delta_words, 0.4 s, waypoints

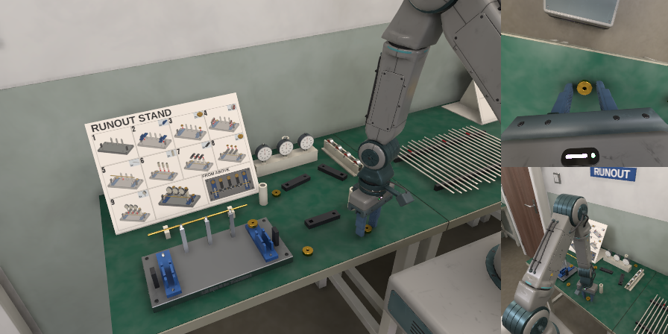R 255 650 693, 0 100 1, -79 0 -61, 40. Base. Camera 668, -3 55 84, 100 6 0

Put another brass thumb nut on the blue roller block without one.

R down 2 tipaway 0 B500500500
